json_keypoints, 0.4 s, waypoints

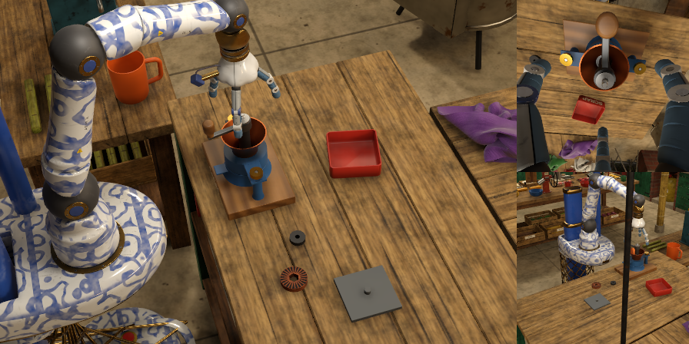R 451 126 1030, 3 1 -100, 37 93 2, 142, tips 0 -80 147, 69 40 147, -70 40 147. Base. Camera 179 -1192 2295, 15 66 -74, 96 -27 -5
{"arm": {"points": [447.6, 125.4, 1150.2, 421.7, 50.9, 1028.8, 481.3, 201.5, 1031.8], "thumb": [0.0, -80.1, 146.7], "index": [69.3, 40.1, 146.7], "middle": [-69.5, 40.2, 146.8]}, "base": [0.0, 0.0, 0.000]}

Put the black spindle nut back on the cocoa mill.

{"arm": {"points": [455.9, 86.9, 1134.9, 441.0, 25.6, 1013.7, 478.4, 150.9, 1016.3], "thumb": [0.0, -65.0, 146.8], "index": [52.2, 30.8, 147.0], "middle": [-53.3, 31.0, 147.1]}, "base": [0.0, -0.1, 0.000]}
